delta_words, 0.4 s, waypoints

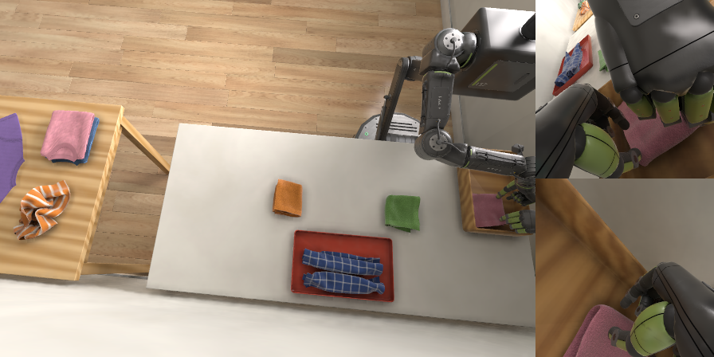R 880 1062 253, -18 96 -22, 98 16 -10, 15, tips 15 26 124, 15 68 125, 7 43 74, -10 40 66, -21 39 59. L 872 1061 166, -17 99 2, 98 17 -10, 15, tips 15 -26 124, 15 -68 125, 7 -43 74, -10 -41 66, -22 -39 60. Base. Camera 1125, 0 96 29, 100 0 0

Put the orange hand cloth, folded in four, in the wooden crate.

R left 29 up 71 away 5 tipleft 4 close 1t500499500i500500500m500500500r500500500l501500499 L left 30 up 70 away 2 tipleft 4 close 1t500500500i500500500m499499499r500500499l500500500 B500499500
